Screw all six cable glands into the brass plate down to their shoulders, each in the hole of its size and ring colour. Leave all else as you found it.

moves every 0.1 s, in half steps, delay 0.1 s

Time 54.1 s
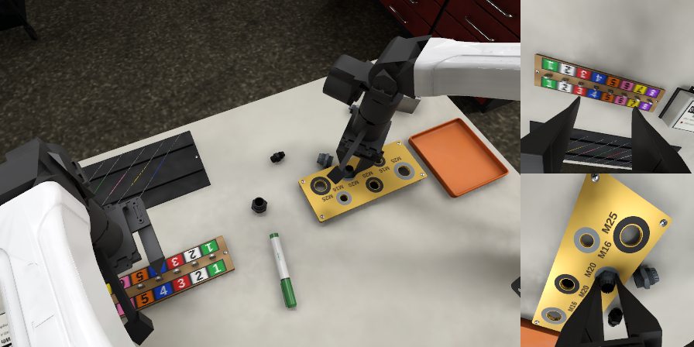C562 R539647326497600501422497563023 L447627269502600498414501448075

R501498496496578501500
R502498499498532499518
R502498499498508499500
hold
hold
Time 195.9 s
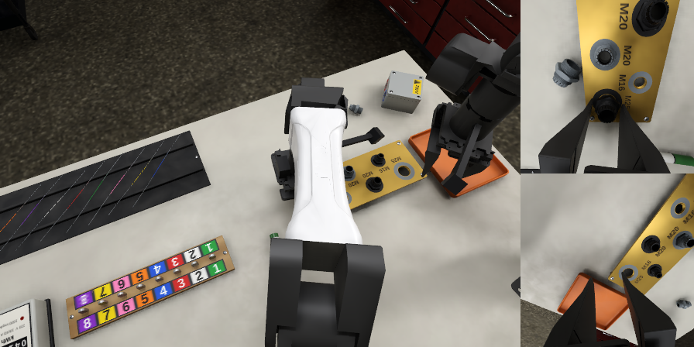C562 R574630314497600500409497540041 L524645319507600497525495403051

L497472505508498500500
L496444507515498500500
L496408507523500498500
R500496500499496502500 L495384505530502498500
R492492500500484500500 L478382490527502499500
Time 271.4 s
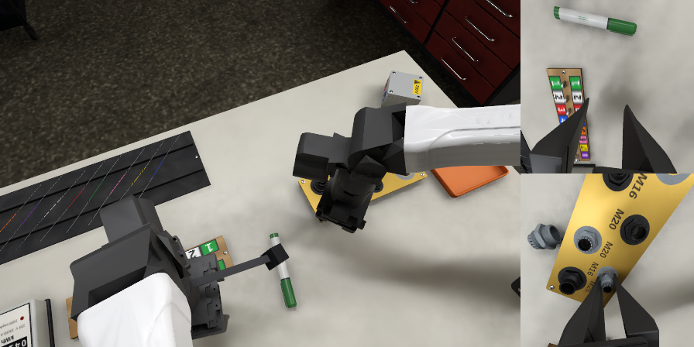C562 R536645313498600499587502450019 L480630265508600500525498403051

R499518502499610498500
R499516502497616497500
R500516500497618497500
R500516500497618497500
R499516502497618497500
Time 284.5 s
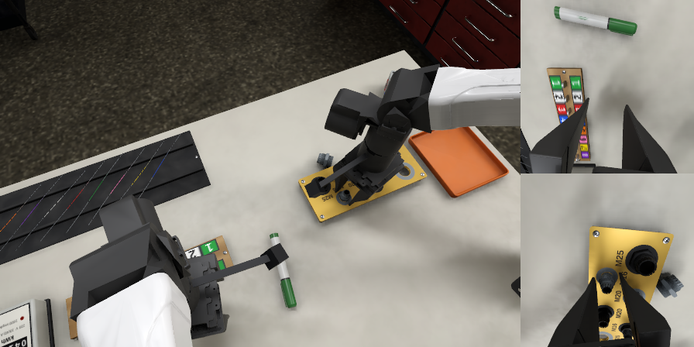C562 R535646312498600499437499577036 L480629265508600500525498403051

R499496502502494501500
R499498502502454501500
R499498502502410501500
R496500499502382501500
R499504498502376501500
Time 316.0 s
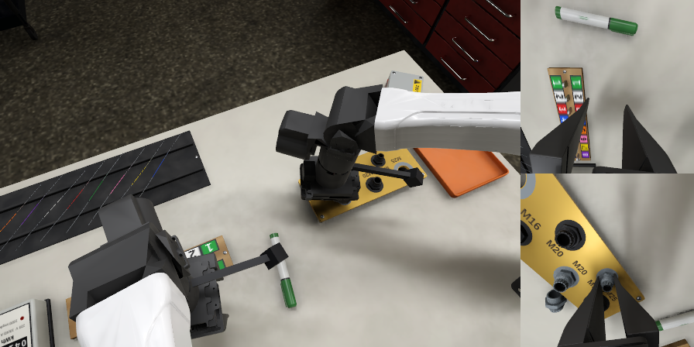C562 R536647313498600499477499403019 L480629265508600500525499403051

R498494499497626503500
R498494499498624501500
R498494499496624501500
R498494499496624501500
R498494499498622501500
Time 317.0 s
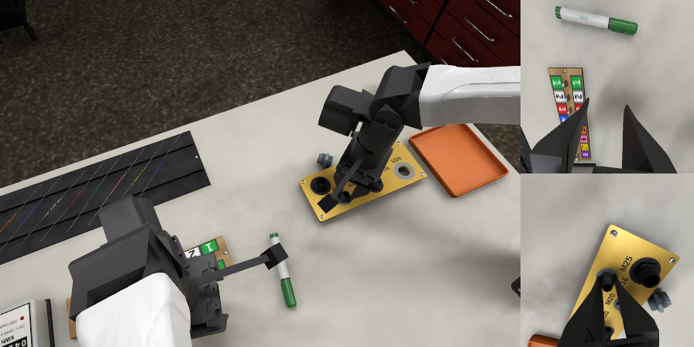C562 R535646312497600500427498568019 L480629265508600500525499403051

R500498500498532499517
R500498500
hold
hold
R500498500502496501500
R502498501502462501500
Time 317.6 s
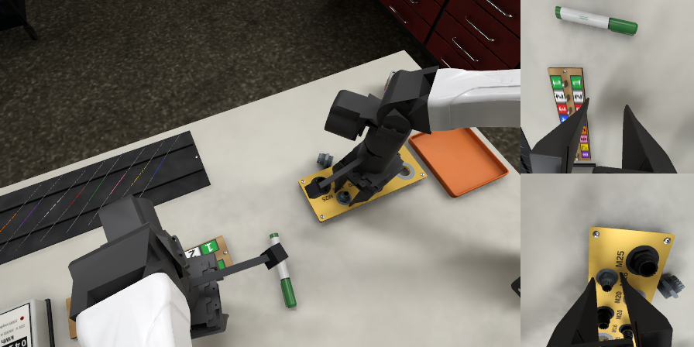C562 R535647312498600499436499577036 L480629265508600501525499403051

R501500502502426501500
R496502499502402501500
R495506497502396501500
R499506498501398498500
R500506500501404498500
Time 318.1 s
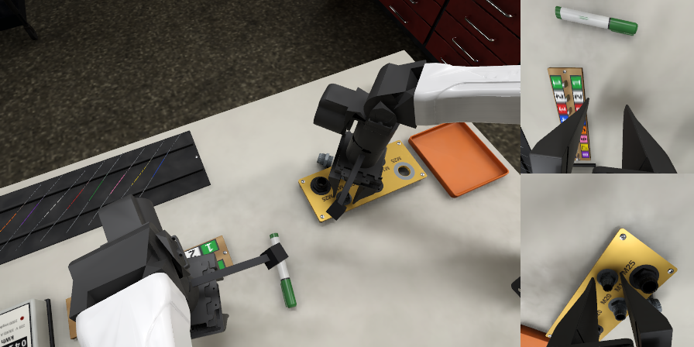C562 R535646312497600500402497520036 L480629265508600501525499403051

R499506498500436500500
R499506496500472500500
R499504498
hold
R497504497498498499464
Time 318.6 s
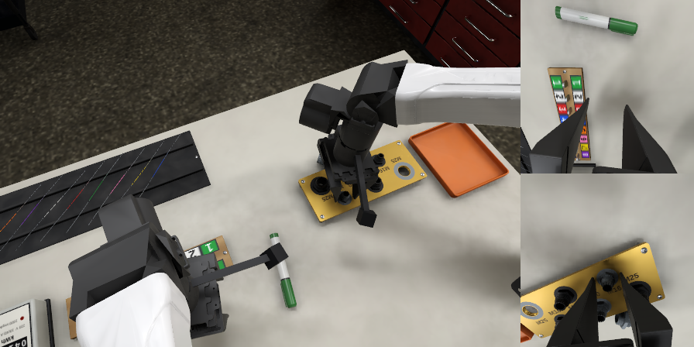C562 R536646312497600499401497484036 L480629265508600501525499403051

R498502499500500500500
R499500504
hold
R498498501500506500500
R497496503499538502500
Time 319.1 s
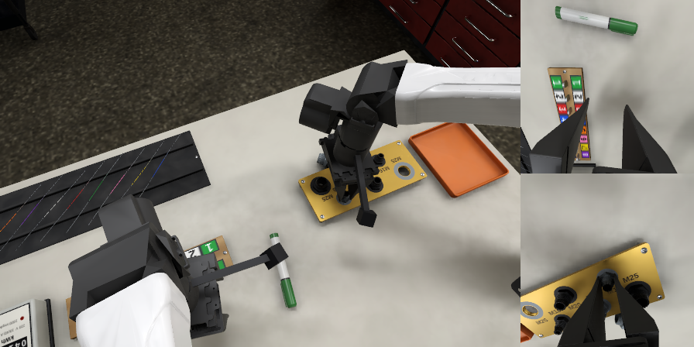C562 R536646312498600499401497485019 L480629265508600501525499403051

R497494503497572503500
R497494503497592503500
R497494503498596501500
R496494499498586501500 L499498502501500498500
R497494495498570501500
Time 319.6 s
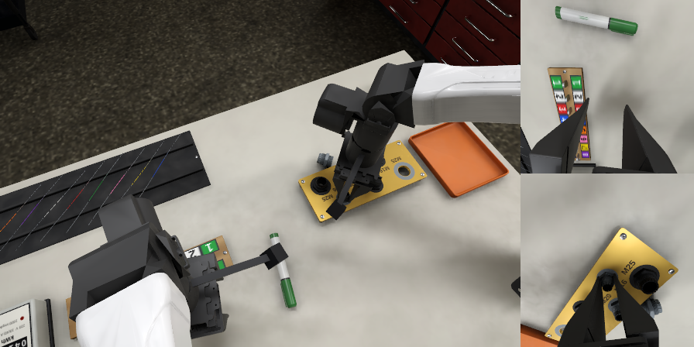C562 R535646312497600500409497541019 L480629265508600501525499403051

R497494497498552501500
R498494499498536501500
hold
hold
R501496502496504499515
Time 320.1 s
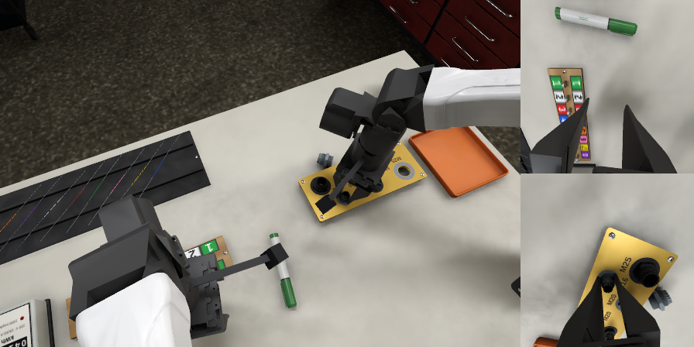C562 R535646312496600501418496557021 L480629265508600500525498403051

R503498505497488497500
R501498504499488498500
hold
hold
R498484508498500499500
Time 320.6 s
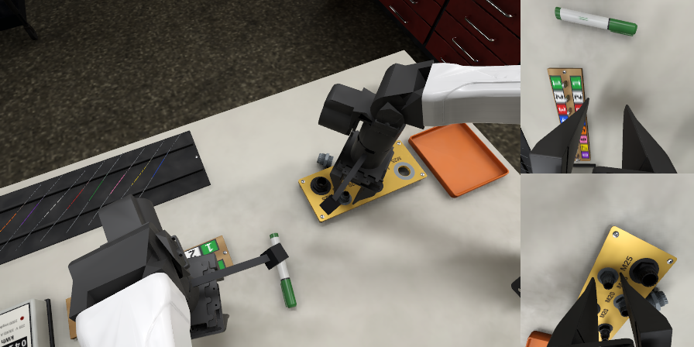C562 R536645312497600500414497550036 L480629265508600500525498403051

R495464517499496498500
R486460554499488498500
R478474589498482499510
R477494610498480499500
R481510601499480498500
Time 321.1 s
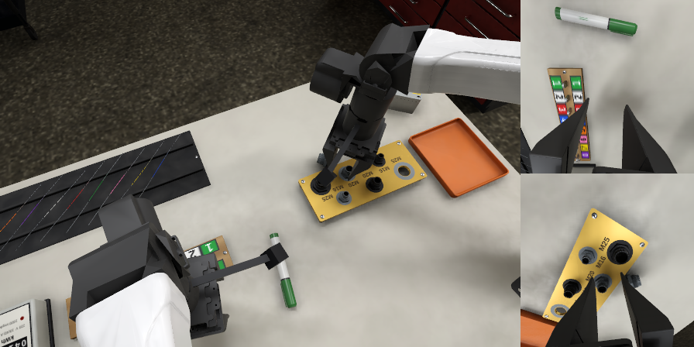C562 R532638327496600500409497541046 L480629265508600500525498403051

R487526573499484498500
R492534544
R501528521
R500516508498498499500
hold
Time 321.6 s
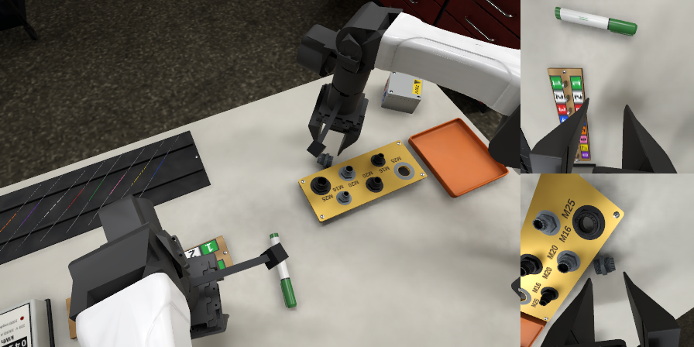C562 R529642338496600500406497534046 L480629265508600500525498403051

hold
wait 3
R501510498500502500500
R501516498499502502500
R504520501
R501516498501502502500
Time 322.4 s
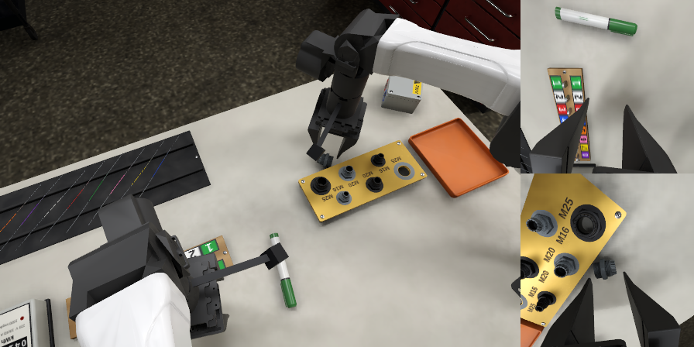C562 R530646338497600499406498535046 L480629265508600500525498403051

R498506501
R499500504
R495494503
R498490501501500502500
hold
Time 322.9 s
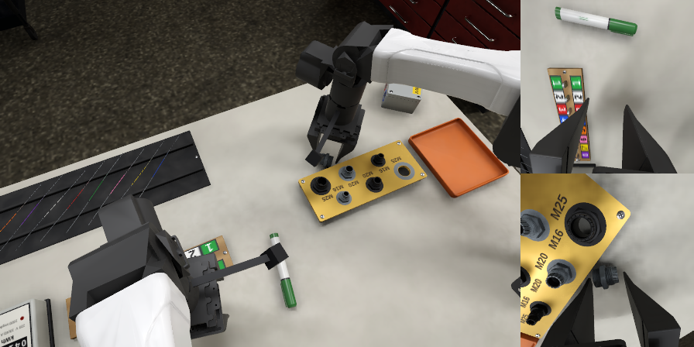C562 R530649338497600500407497535046 L480629265508600500525498403051

hold
hold
R497488503
hold
hold
R498494501
R499500502502498501460
R501500502500498500460
R501496502500498500468
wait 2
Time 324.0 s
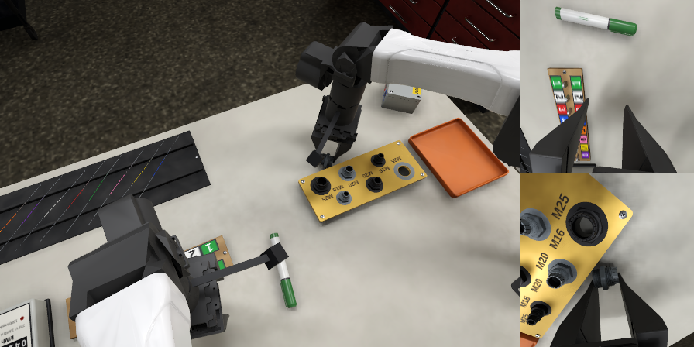C562 R530649337497600500406498535030 L480629265508600500525498403051

R501494504
R503488505501498498500
R501472502
R501460504500500500500
R503472505
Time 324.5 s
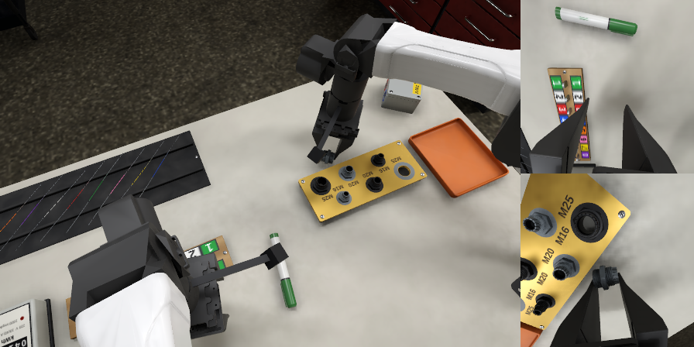C562 R530644338497600500406497534030 L480629265508600500525498403051

hold
hold
hold
R509508505499486498500
R519508507501468498500
R526508511501448498500
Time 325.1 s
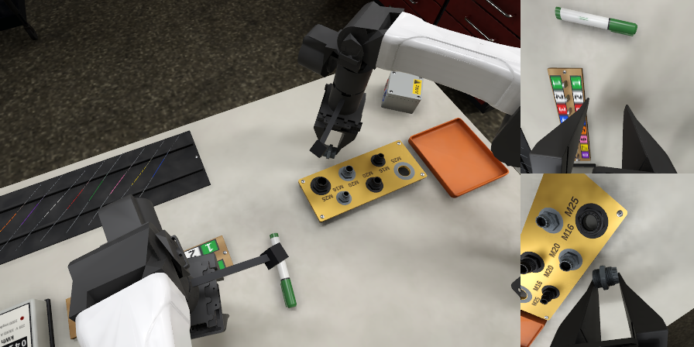C562 R531642338497600500404497529030 L480629265508600500525498403051

R533510515501434498500
R536510520501426498500
R537508522502424499500
R537508524502422499500
R535506526501422498500
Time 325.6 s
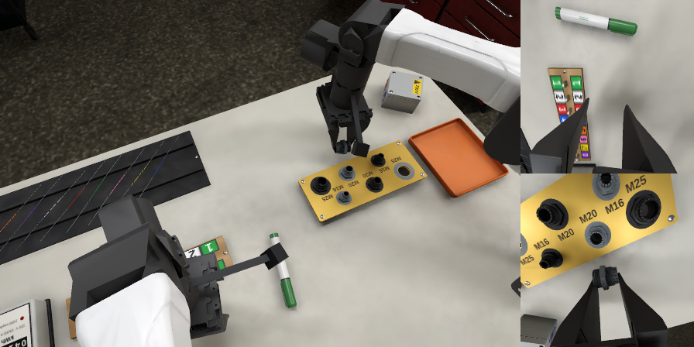C562 R539642342497600500404498472030 L480629265508600500525498403051

R533500530502422501500
R531496533506424502500
R531496531504424501500
R531494531504422501500
R531490533504422501500
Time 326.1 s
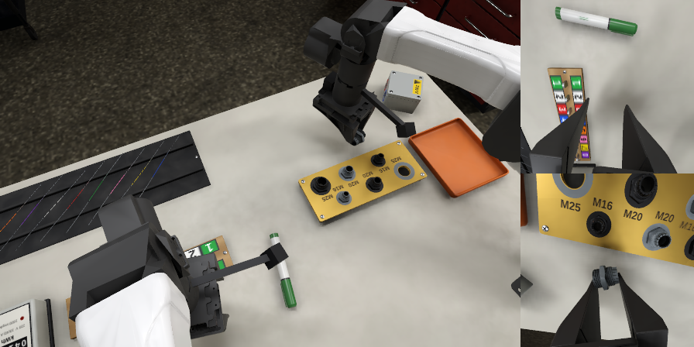C562 R546644348498600500442499419030 L480629265508600500525498403051

R528490534506422502500
R524490533505424503500
R522492535503422503500
R522494535504422501500
R520496534504424501500
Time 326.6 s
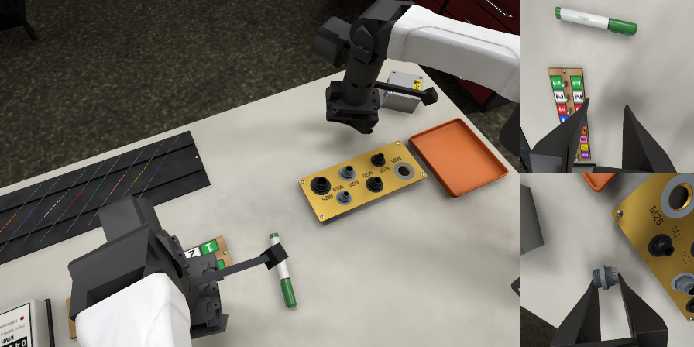C562 R552644355498600500498500400030 L480629265508600500525498403051

R518498532504424501500
R515500531504426501500
R510504525504440501500
R507508519504460501500
R506514510502480501500
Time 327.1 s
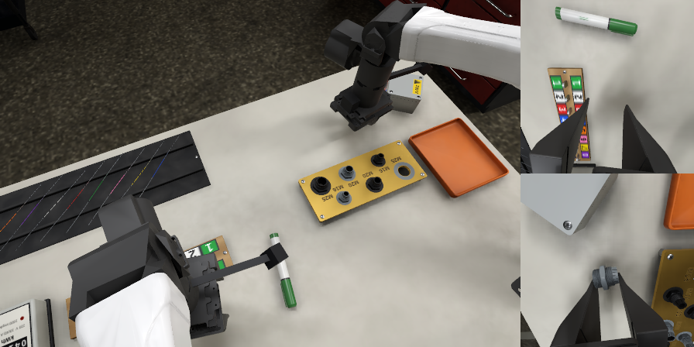C562 R556647363498600500559501419030 L480629265508600500525498403051

R505520503500492500500
R503516503500498500500
R501510502
R500506500
R498500499501500502520
R498500501
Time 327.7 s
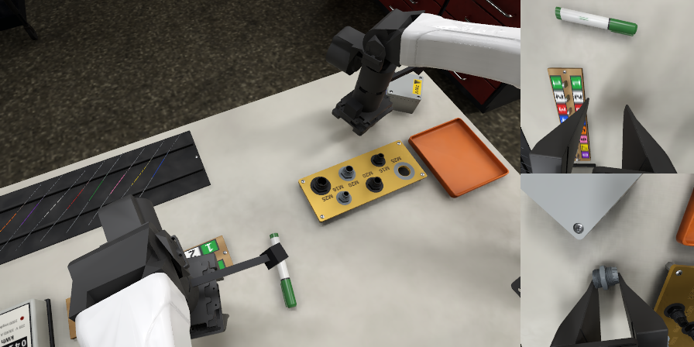C562 R556650363499600500564501423030 L480629265508600501525498403051

hold
hold
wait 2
R499472502505510505500
R501448504508522508500
R499438504514540516500
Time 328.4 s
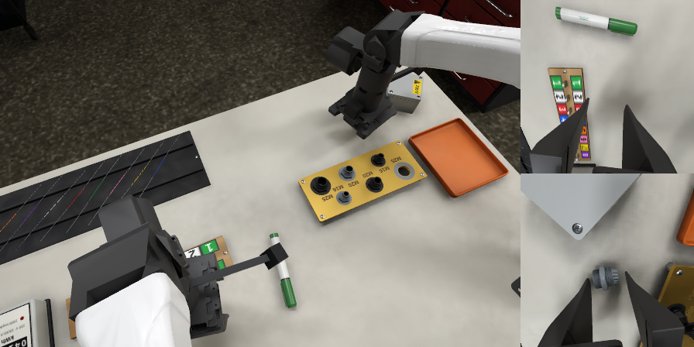C562 R557649363498600501561502421050 L480629265508600501525498403051

R498440508518558526500
R499450510519566530500
R504462509516568531500
R504474507514568535500
R505480505511566536500
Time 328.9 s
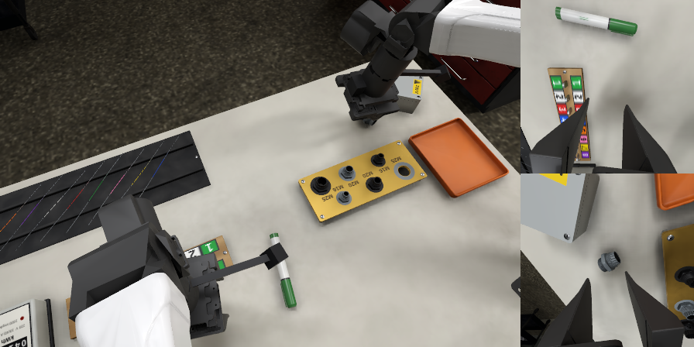C562 R556639364482597518513521403050 L480629265508600501525498403051

R502482507509564537500
R500484506508564541500
R501488504505562545500
R501492502502560546500
R501498504501558550500
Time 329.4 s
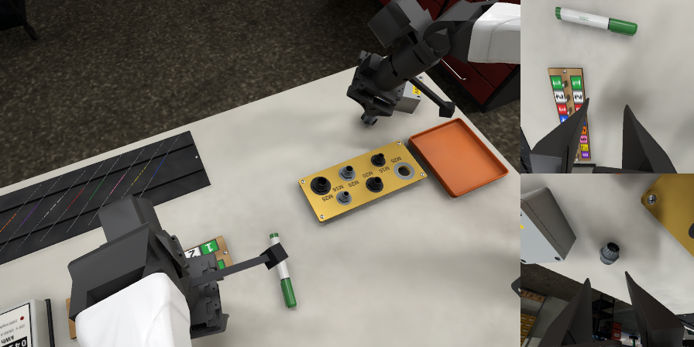C562 R556637365466586537455519413050 L480629265508600501525498403051

R501504504499554549500
R503510503500542539500
R503514503500528529500
R501508502500514516500
hold
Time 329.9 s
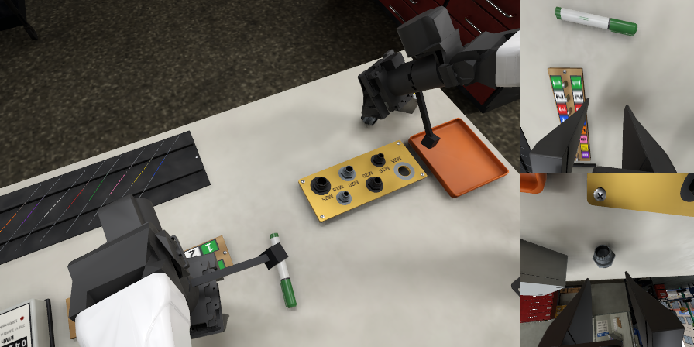C562 R556641366456574550425499434050 L480629265508600501525498403051

hold
hold
R499492502501502502500
hold
R501492502
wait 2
R498512499502502501500
R497530497501504498500
R501540498
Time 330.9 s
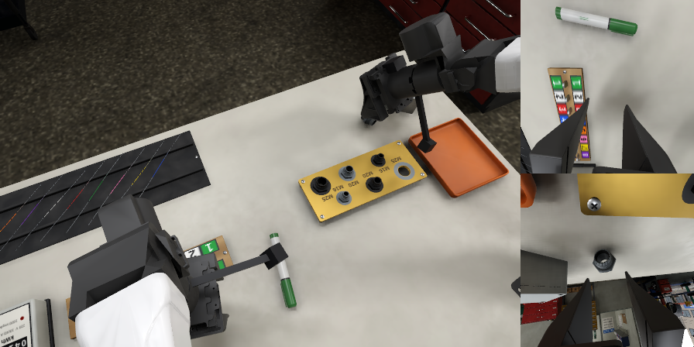C562 R556643366456574551423499436050 L480629265508600501525498403051

R499542498499504498500
R499540496
R499532496
R501522496
R503516497
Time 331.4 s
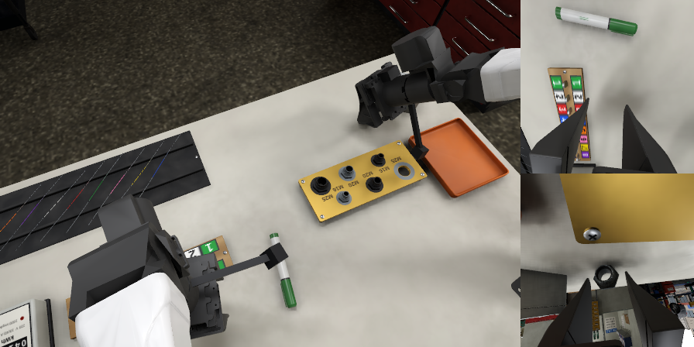C562 R556648366457574552422499437050 L480629265508600501525498403051

hold
hold
R501512496
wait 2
R502508499500500500500
R502504499500500500460
R501504498500500500460
R501504498500500500463
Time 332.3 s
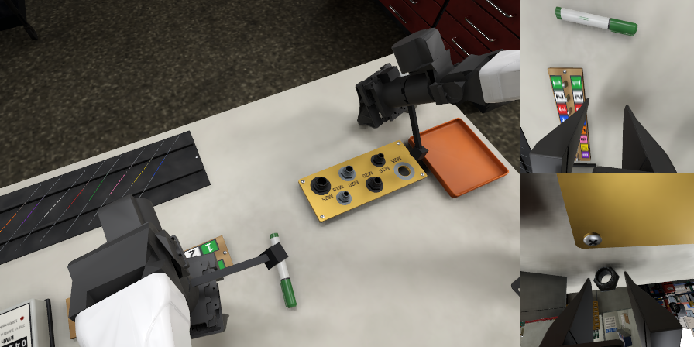C562 R556648366457574552422499437037 L480629265508600501525498403051

hold
R501500498
R501488498499500502500
R501474498
R501456498
R497440503
R494444507
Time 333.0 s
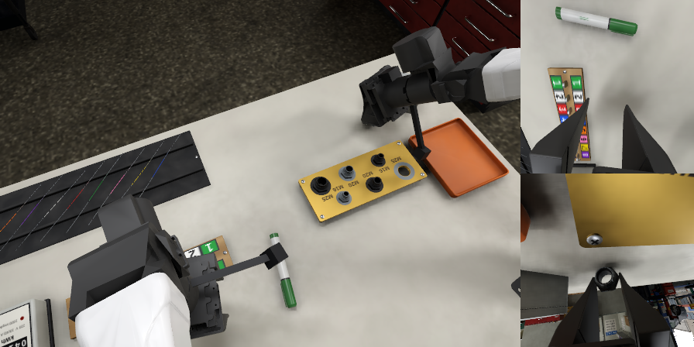C562 R557646365458575550422499437033 L480629265508600501525498403051

hold
hold
hold
R498482491506490491500
R502478478511480476500
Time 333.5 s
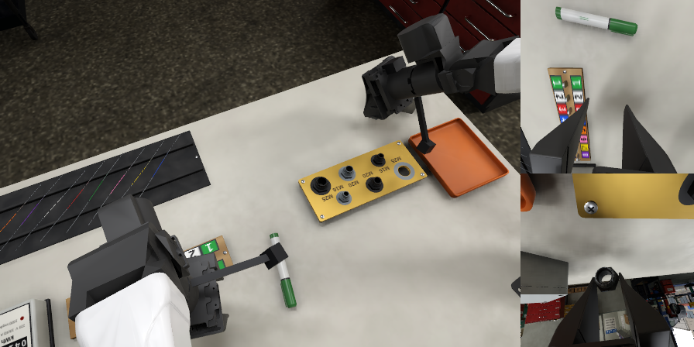C562 R556642365458575551423499437033 L480629265508600501525498403051

R509476467515468460500
R511478459519458453500
R514484454518450449500
R519490453516450448500
R523492452516450446500
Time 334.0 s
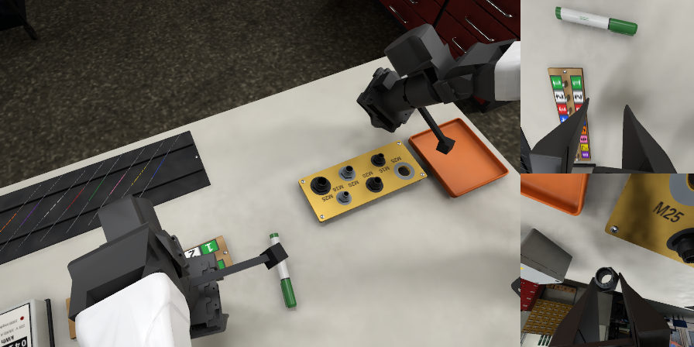C562 R559641356471583548452531418033 L480629265508600501525498403051

R522492456516448446500
R522494458516448448500
R522496458514448448500
R521496460514448446500
R519494461514446446500
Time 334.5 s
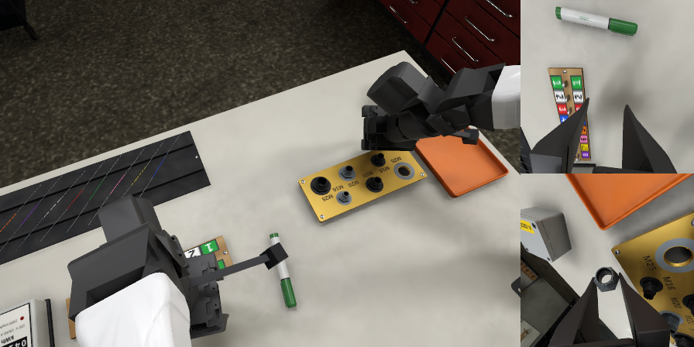C562 R564641345487586549509550414033 L480629265508600501525498403051

R518494463514446448500
R518496465514446448500
R517498467514448448500
R515498467514448448500
R513496468514448448500
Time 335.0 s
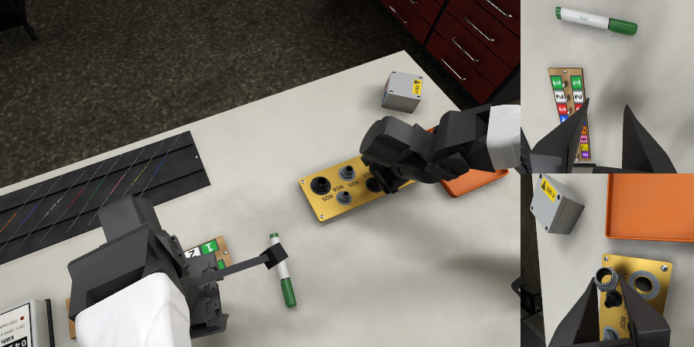C562 R567641337501583556565542436033 L480629265508600501525498403051

R513496468514446448500
R512502470514446448500
R510506470512450447500
R504506476511460457500
R500506484510472472500
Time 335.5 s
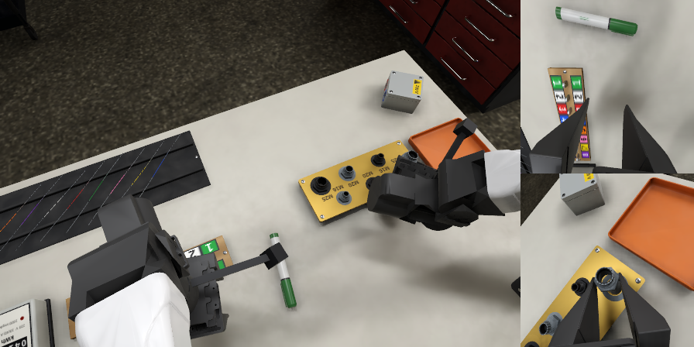C562 R569642329509575566596510476033 L480629265508600501525499403051

R502510492507484483500
hold
L499500502
hold
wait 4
R504510501501500498500
